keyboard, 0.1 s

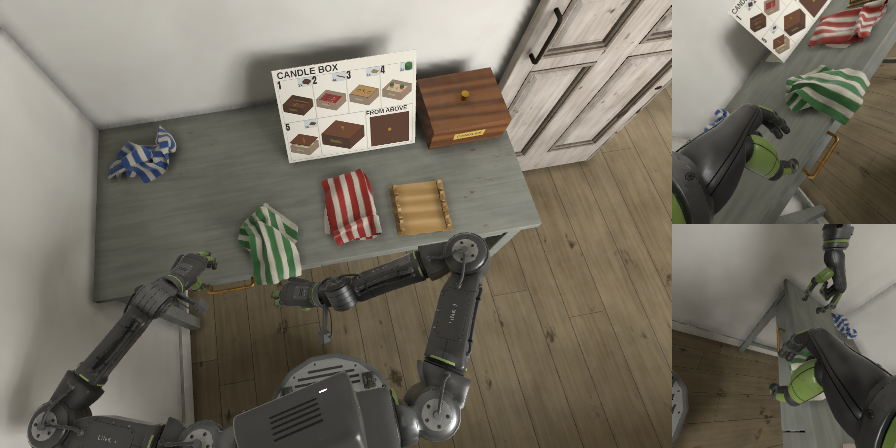R -136 1164 222, -15 99 3, -97 -15 18, 46, tips 15 17 124, 24 78 125, 6 78 125, -10 41 65, -21 39 59. L -368 1126 293, 4 100 5, -29 6 -96, 42, tips 15 -18 125, 23 -75 125, 6 -75 125, -10 -40 66, -21 -39 59. Base. Camera 2052, -2 93 36, 100 2 0

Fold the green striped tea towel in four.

R> d1 f2 w3 e2 j2 x4 thumb 0 2 0 index 0 -1 0 middle 0 -2 0 L> d5 f4 s1 i2 l1 x1 thumb 0 -1 1
